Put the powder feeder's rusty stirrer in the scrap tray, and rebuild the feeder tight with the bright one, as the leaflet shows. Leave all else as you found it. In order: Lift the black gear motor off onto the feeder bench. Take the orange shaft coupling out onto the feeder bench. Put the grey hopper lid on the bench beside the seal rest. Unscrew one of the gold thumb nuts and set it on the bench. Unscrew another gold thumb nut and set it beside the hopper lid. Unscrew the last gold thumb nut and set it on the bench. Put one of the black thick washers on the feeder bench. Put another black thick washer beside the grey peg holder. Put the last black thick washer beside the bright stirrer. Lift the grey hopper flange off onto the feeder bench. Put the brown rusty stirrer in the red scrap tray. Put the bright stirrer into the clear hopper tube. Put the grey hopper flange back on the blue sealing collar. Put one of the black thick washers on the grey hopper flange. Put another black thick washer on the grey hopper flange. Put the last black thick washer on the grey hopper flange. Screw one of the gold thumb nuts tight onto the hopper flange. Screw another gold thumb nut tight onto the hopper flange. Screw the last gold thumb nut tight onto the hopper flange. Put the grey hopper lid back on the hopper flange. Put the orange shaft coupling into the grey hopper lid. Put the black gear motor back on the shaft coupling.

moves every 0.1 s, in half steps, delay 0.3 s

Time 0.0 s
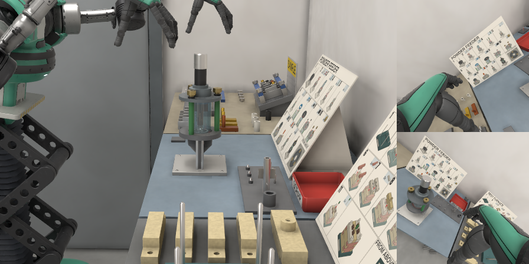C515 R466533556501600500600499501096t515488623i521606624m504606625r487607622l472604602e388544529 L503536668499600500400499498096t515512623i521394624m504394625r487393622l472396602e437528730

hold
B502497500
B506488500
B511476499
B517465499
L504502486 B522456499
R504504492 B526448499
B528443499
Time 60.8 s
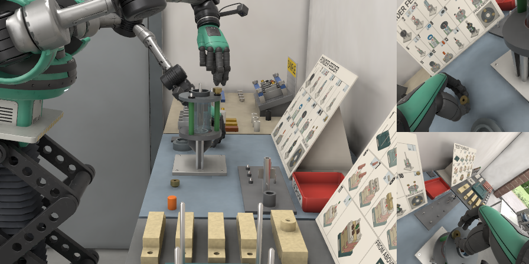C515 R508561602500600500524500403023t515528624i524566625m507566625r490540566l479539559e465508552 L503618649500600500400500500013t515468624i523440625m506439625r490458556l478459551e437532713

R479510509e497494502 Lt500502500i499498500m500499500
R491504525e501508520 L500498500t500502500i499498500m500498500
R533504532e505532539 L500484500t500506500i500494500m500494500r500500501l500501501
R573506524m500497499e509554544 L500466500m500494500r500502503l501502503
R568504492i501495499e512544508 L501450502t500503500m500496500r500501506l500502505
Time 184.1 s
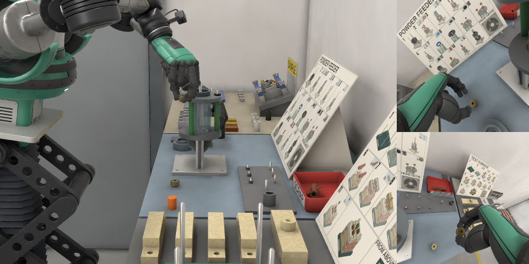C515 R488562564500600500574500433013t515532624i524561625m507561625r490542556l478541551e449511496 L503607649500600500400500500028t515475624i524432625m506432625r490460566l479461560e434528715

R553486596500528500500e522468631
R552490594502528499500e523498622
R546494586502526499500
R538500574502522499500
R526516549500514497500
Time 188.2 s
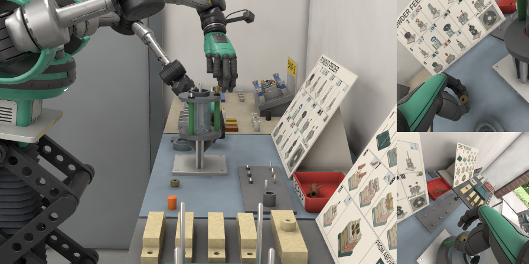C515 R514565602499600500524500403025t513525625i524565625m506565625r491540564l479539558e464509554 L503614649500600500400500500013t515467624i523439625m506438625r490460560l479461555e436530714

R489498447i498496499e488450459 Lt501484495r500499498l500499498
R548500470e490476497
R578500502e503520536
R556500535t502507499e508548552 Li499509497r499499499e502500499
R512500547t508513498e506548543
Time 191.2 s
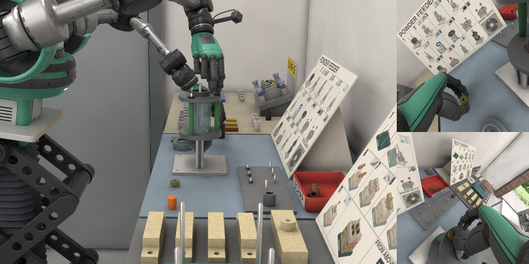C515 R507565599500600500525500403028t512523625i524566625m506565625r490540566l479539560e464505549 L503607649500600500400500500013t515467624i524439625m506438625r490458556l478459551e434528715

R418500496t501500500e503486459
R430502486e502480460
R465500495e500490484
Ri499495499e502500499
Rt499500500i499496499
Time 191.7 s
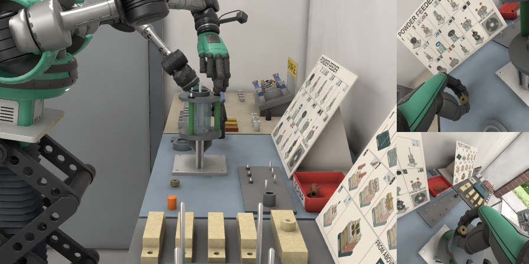C515 R506566604501600500524499403025t515530624i525570626m507569626r490540566l479539560e465511553 L504607649500600500400500500013t515467624i524439625m506438625r490458556l478459551e434528715

R497504502m499495498
Rt499500500m499494498
R499502496m499494498e498492497
R507502474i500497500m499493498e494476479
R522500457t499503500i500499500m499496499e492468473
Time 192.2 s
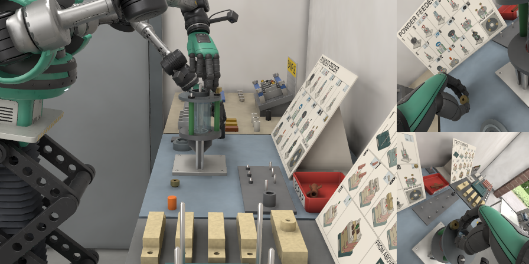C515 R502565603501600499524499403025t516528624i524566625m507569626r490540566l479539560e465509551 L503607649500600500400500500013t515467624i524439625m506438625r490458556l478459551e434528715

R556500471t499510498i500499500m500498499r500500499l500500499e497490502
R577502503t497506499i500502500m500502501r501500500l500501500e503522539
R553500537t504506499l500501500e505542555 Le500500500
R509500547t512511499l500500501e506542543
R450502524t504505499e506516495
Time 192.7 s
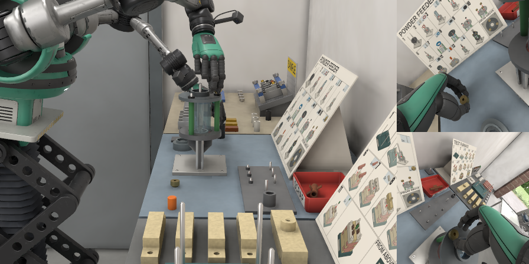C515 R507566599500600500525500403025t511524625i523564625m506564624r490540566l479539560e464505549 L503607649500600500400500500013t515467624i524439625m506438625r490458556l478459551e434528715

R422500488t501500500r499500500e501478456 Le498500501
R444496458e494456444
R493498449e489456460
R552500472t498501500e493482501
R578502505t496509499e504522540
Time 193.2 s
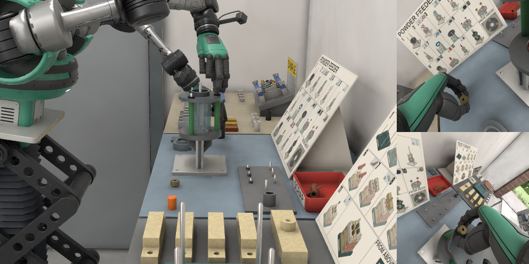C515 R506566604500600500524499403024t516530624i525570626m506568626r490540566l479539560e465510552 L504607649500600500400500500013t515467624i524439625m506438625r490458556l478459551e434528715

R553502537t502508499e508546555 Le500500500
R506500546t507513499e505542542
R447500524t503504499e506514498
R420500489t501500500e502478458
R445500459t500498500e494458444
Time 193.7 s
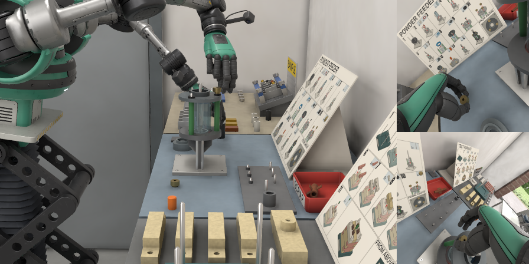C515 R513566602499600500524500403025t513526625i523566625m506565625r490540566l478539560e465510554 L503607649500600500400500500013t515467624i524439625m506438625r490458556l478459551e434528715

R496498450m500497499e488454459
R552502472e496488501
R576500506t496506499e503522536
R553500537t503508499e505544555
R505500545t507512499e505538542 Lt501484495i498510497r500499500e502496499
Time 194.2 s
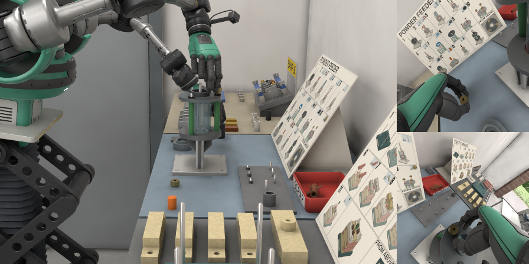C515 R504566599501600500525500403028t518523625i523566625m506565625r490540566l478539560e464506548 L503607649500600500400500500013t515467624i524439625m506438625r490458556l478459551e434528715

R447502524t502504500
R422496488t501499500e501476456 Le500492500
R444500458e494458444
R494498451e490458462
R553498473e494484502
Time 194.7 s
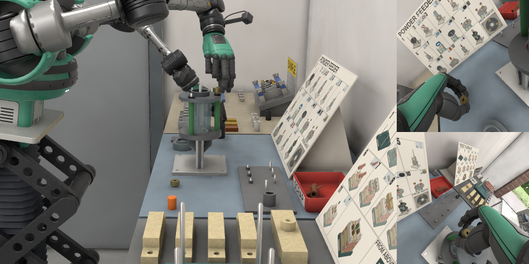C515 R510566605500600499524499403023t515530624i523566625m507571627r490540566l478539560e465512555 L504607649500600500400500500013t514467624i524440625m506438625r490457556l478459551e434528715

R576502506t496505499e501520537
R553504537t503508499e507546553 Le500508500
R508502545t506512499e506542543
R447500524t502504500
R419500488t501500500e502478455
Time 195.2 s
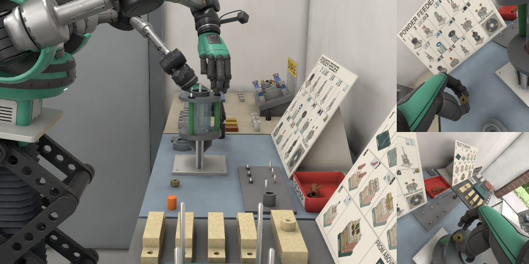C515 R511566600500600500525500403031t509519625i523566625m506565625r490540566l478539560e464507552 L502607649500600500400500500013t514467624i524440625m506438625r490457556l478459551e434527715

R444498458t500498500e494456444
R496496450e489456460
R552502472e496488501
R578502502t496507499e503522533
R555502521t502508499e507532541
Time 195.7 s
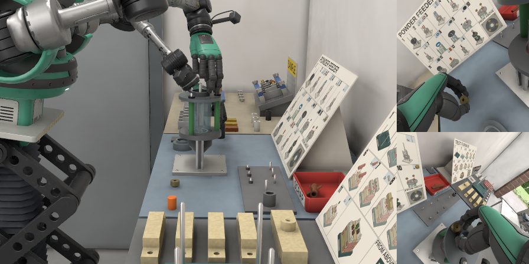C515 R503566602501600500525500403025t516527625i524567625m506566625r490540566l478539560e465507549 L503607648500600500400500500013t514467624i524440625m506438625r490457556l478459551e434527715

R516502520499498498500t509513499e505528522
R482502512502484499500t503505499e503504485
R470500501502470499500t501500500e498478468
R472500494502462499500t500498501e492462461
R478502495500454500500
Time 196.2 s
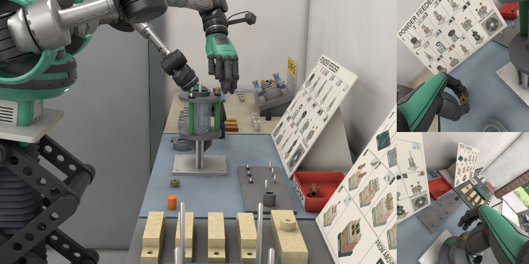C515 R514566602499600499525500403021t514529624i523566625m506565625r490540566l478539560e465510554 L503607649500600500400500500013t514467624i524440625m506438625r490457556l478459551e434528715

R491502495500428500500t498500500
R498498497500410500500
R499498498500436500500
hold
R499500498t496501500
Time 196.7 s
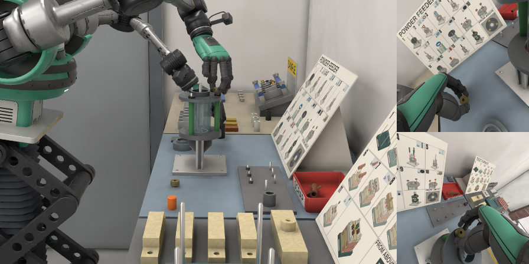C515 R508567602500600500561500421023t515527625i523566625m506565625r490540566l478539560e464504543 L503607649500600500400500500013t514467624i524440625m506438625r490457556l478459551e434528715

Rt497500500i500498500m500497500
Ri500496500m500495500
Rm500495500
Ri500496500m500495500
Ri500496500m500495500
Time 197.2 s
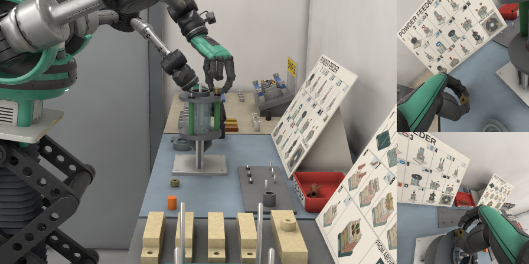C515 R508567602500600499581499441022t518528625i523565625m506565625r490540566l478539560e463503536 L503607649500600500400500500013t514467624i524440625m506438625r490457556l478459551e434528715

R499500498500500500500i500496500m500495500
Rt497502500i500499500m500499500
Rt498514496i499495498m500496497r500500498l501500498
Rt500524492i498491496m499491495r500500497l501500497
Rt500530489i498487495m499488493
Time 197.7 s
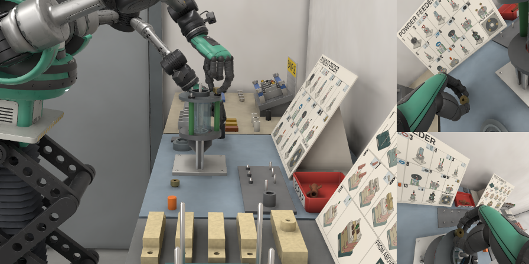C515 R508566602500600499581499441017t518527625i524560626m506558626r490540566l478539560e463503536 L503607649500600500400500500013t514467624i524440625m506438625r490457556l478459551e434528715

Rt501525491i498488496m499489495r500500497l501500497
Rt501521493i498489496m500492496r500500497
R502500499500506500500t501524491i497487495m500492496l501500498
R502500499500530500500t501526489i497486494m500491495r500500497l500500498
R502500499500554500500l500500498
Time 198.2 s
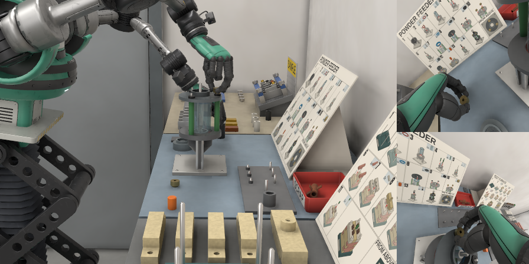C515 R508567602500600499581499441012t517531624i524560625m505555624r490540563l479539557e463503536 L503607649500600500400500500013t514467624i524440625m506438625r490457556l478459551e434528715

R502500499500566500500r500501497l500500498
R500500497498568501500t503527490i498487495l500501498
R500500497498566501500e501512553
R500498497500558500500 Lt503484495i498510496
R500498497500534500500t506527489r500501499l500501499
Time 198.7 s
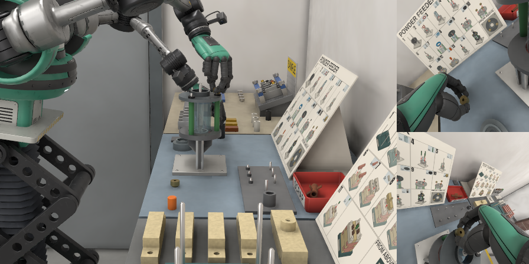C515 R508567602500600500559500419012t515530624i523559625m505555624r490540559l479539554e464506543 L503607649500600500400500500013t514467624i524440625m506438625r490457556l478459551e434528715

R500500497500514500500
hold
Rt508527489r500501499l500501499
hold
hold
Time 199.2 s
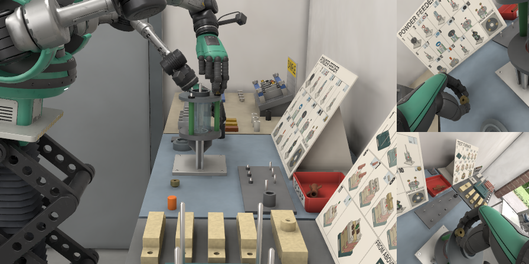C515 R508567602500600500525500403012t513531624i524559625m505556624r490541557l478541552e465508551 L503607649500600500400500500013t515468624i523440625m506438625r490457556l478459551e434527715

Rt506520494i498491497m500493497
Rt502506499i499497499m500498499
Rt500499500i500501500m500501500
Rt500499500m500502500
Rt500499499i500502500m500502500
Rt500499499i500503500m500503500
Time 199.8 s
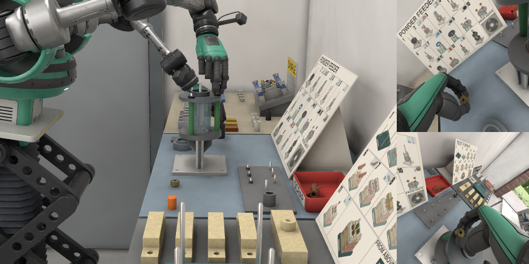C515 R508567602500600500524500403014t514529624i523559625m505556624r490542556l478542551e465508551 L503607649500600500400500500013t515468624i523440625m506439625r490457556l478459551e434527715

Rt500499499
Rt501499500m500502500
R500498500500490500500
R500498500500458500500e494478474
R500500500500424500500 Lt501483495m501508497
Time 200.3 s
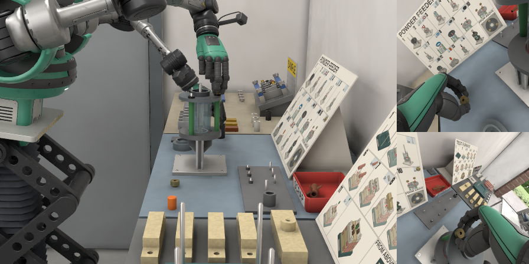C515 R508567602500600500524500403020t513526623i524563625m505560624r490542556l478542551e465508551 L503607649500600500400500500013t515468624i523440625m506439625r490457556l478459551e434527715

R499500498502406499500t500502500i500501500m500504500r500499504l500500502
R499496498502410499500t501502501m501504501l501498505
R499498498502444499500i500502501m501504501r500497505l500499503
R497500500500480500500t499502500r500498503l500499502
Rt496501500i500501500r500499503l500500502
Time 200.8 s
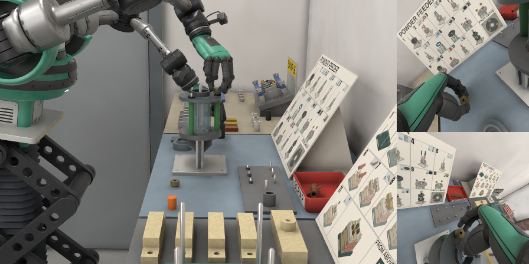C515 R508567602500600500570500429022t514526624i524564625m505562624r490541558l478542552e464504542 L503607649500600500400500500014t514468625i523441625m507438625r490457556l478459551e434528715

Rt497501500i500496500m500497500r500501505l501498505
Ri500494500m500495500
hold
Ri500494500m500495500l500500501
Ri500499499m500495500
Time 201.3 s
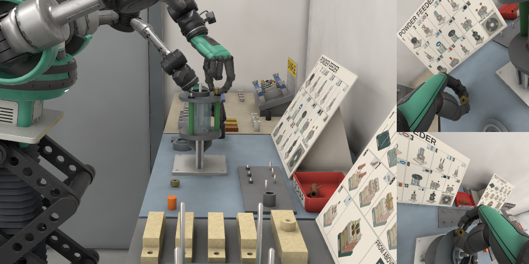C515 R508566602500600500581500441020t518528625i524563626m506563625r490540565l479539558e463503536 L503607649500600500400500500014t514468625i523441625m507438625r490457556l478459551e434528715

Rm500495500
Rt498508498i499494498m500498499 Lt503482494i498508497
Rt499519494i498488497m500494496r500500497l501501498
Rt500528490i497484495m499489494
Rt501529489i497484494m499488494r500500497l501500497
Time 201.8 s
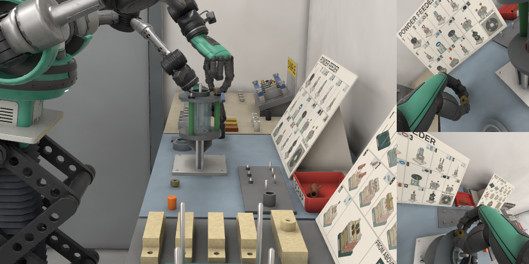C515 R508566602500600500581500441017t518527625i524561625m506558626r490540566l479539560e463503536 L503607649500600500400500500014t514468625i523441625m507438625r490457556l478459551e434528715

Rt502528489i497483493r500500497l500500497
hold
R500500497500506500500t502523492i496485495m500492496r500500497l500500498
R502500499500530500500t501519494i496488496m500494497r500500497l500501498e501498527
R502500499500554500500t502521493i496487495l500501498
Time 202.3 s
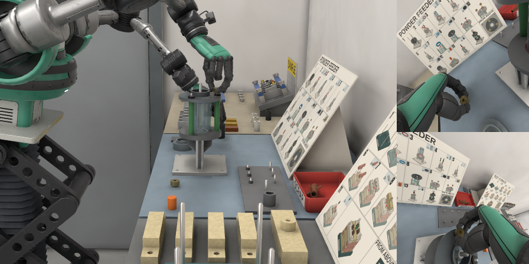C515 R508567602500600500581500441012t517531624i525559626m506556624r491540562l479539556e463503536 L503607649500600500400500500014t515468625i523440625m507438625r490457556l478459551e434528715

R499500498498566501500t503524491i496485494m500492496r499501497l500501498
R499500498498568501500t505522492i497487495m500493496l500501498
R500500497498564501500t507525491i496486495m500491496l500501498e500510551
R500500497500556500500t507521494i497488496m499493497r500501499
R499500498500534500500t509524492i497488495m499492496
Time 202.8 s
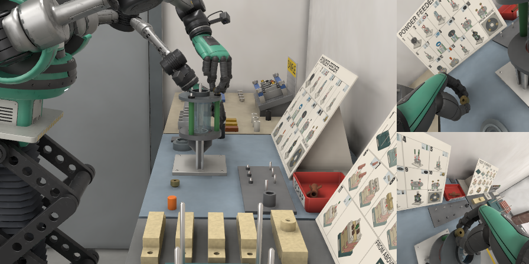C515 R508567602500600500554500416012t513530624i524558626m506556624r490541558l479541553e464504544 L503607649500600500400500500014t515468625i523440625m507438625r490457556l478459551e434528715

Rt509527490i497486494m499490495r500501499
Rt509530488i497485494m499489494r500501499
hold
Rt508530488r500501499
Ri495484493
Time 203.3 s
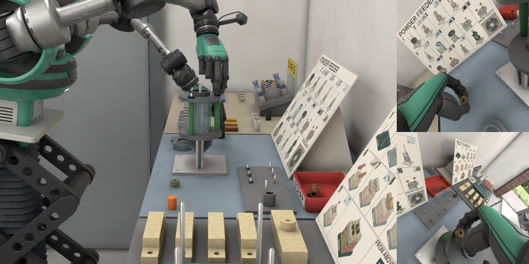C515 R508567602500600500524500403013t515529624i524557625m506557624r490542556l478542551e464507552 L503607649500600500400500500014t515468625i523440625m507438625r490457556l478459551e434528715

R503500498t505521493i496488495m500494497
Rt501506499i499496499m500498500
Rt500499500i501500500m500501500
Rt500499500i501501500m500502500
Rt501499500i500502500m500502500
Rt501499500i500503500m500503500
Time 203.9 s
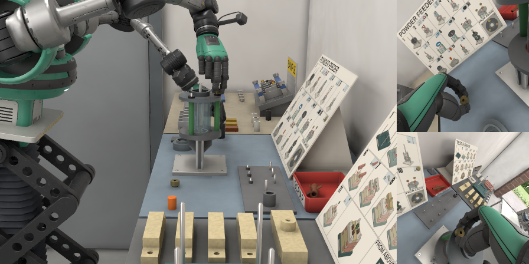C515 R508567602500600500524500403012t515529624i525558626m504555624r490543556l478542551e464507552 L503607649500600500400500500014t515468625i523440625m507438625r490457556l478459551e434528715

Rt501496499i500508499m500508500r500499502l500499501
Ri499508500m501508501r500497503 Lt503482494m499508496
Rm501507501r500498506l501498505 Li499508498
Rt500501500i499502500m501503501r500499504l500499504
R500494500t500503501l500499503
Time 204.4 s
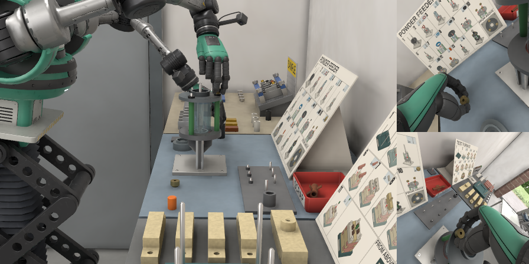C515 R508567602500600500524500403021t515525625i525562626m504560624r490542556l478541551e464507552 L503607649500600500400500500014t515468625i523440625m507438625r490457556l478459551e434528715

R500476500r500500502l500500502
R499456498m501501500
R494442492500496500500r500500502l501500502e484460490
R485444481500490500500r500500502e475440479
R472466461500480500500r500500502l500500502e473436450
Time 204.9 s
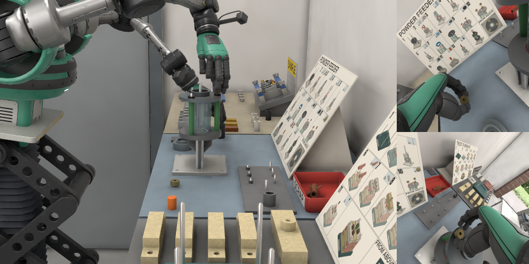C515 R508565602500600500524500403027t516525625i524567625m506567625r490540562l478539556e464506552 L503607649500600500400500500014t516468624i523439626m507439624r490457556l478459551e434528715

R458492441500470500500r500500502l500500502e478452418
R452506430500464500500
R450508427500462500500r500500501 L500494497t501483495i499509497
R450510430500462500500 L499476496500494500500
R451514435500462500500 L498452491500486500500
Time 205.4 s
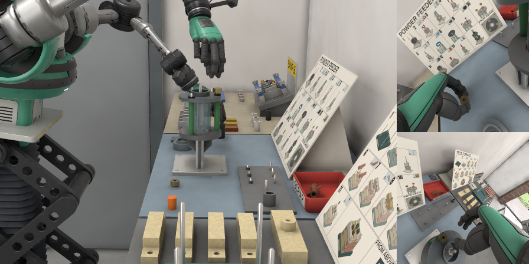C515 R503555594500600500537500407026t516526625i524567625m506567625r490540565l478539559e459494542 L503607649500600500400500500014t516468624i523439626m507439624r490457556l478459551e434528715

R456520441498462501500 L497426487500476500500
R462530446500462503500t499499500i499501500m500501500e469510422 L498406481500470500500
R470542455500462503500e472514433 L497394480500466500500e522456480
R475550461500464500500 L497390477500464500500e523448471
R480560472500464500500 L496390475500464500500e526446469
